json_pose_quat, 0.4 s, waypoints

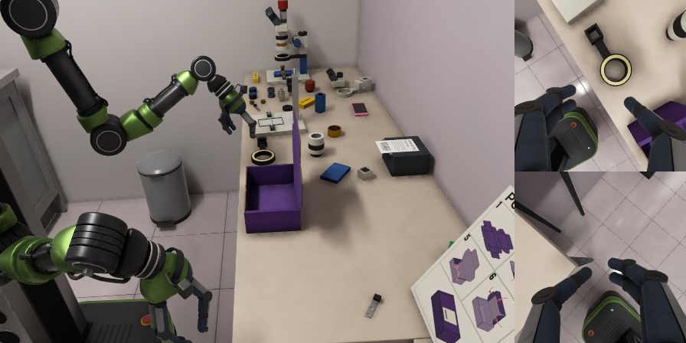R 497 -386 880, 27 -25 -93, -67 -74 0, 23, tips 0 -21 146, 12 19 146, -12 20 146. L 547 362 885, 15 21 -97, 82 -58 0, 69, tips 0 43 145, 12 -42 147, -12 -42 147. Base. Camera 662 -833 1482, -5 84 -53, 100 1 -8
{"right": {"position": [0.497, -0.386, 0.880], "rotation": [0.069, 0.916, -0.355, 0.174], "gripper": 0.023, "thumb": [0.000, -0.021, 0.146], "index": [0.012, 0.019, 0.146], "middle": [-0.012, 0.020, 0.146]}, "left": {"position": [0.547, 0.362, 0.885], "rotation": [0.062, -0.880, -0.456, -0.115], "gripper": 0.069, "thumb": [0.000, 0.043, 0.145], "index": [0.012, -0.042, 0.147], "middle": [-0.012, -0.042, 0.147]}, "base": [0.000, 0.000, 0.000]}

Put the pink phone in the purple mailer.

{"right": {"rotation": [0.070, 0.916, -0.355, 0.175]}, "left": {"position": [0.547, 0.363, 0.884], "thumb": [0.000, 0.044, 0.145], "index": [0.012, -0.043, 0.147], "middle": [-0.012, -0.043, 0.147]}, "base": [0.033, 0.093, -0.074]}
